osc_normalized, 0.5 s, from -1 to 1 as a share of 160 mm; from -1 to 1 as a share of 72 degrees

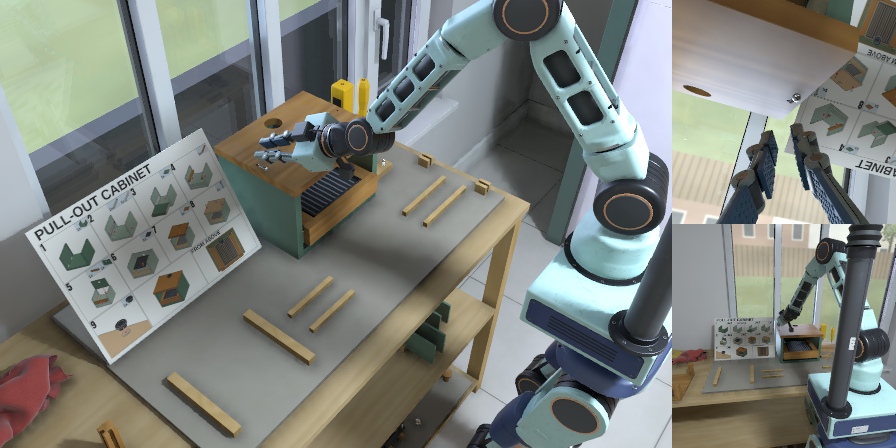R 683 186 277, 87 8 -48, -32 84 -44, 19. Base. Camera -153 956 1119, 47 -56 -68, -76 -64 0

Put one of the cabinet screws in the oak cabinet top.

[-0.046, 0.018, -0.112, 0.346, -0.058, -0.235, 0.73, 0.000, 0.000, 0.000]
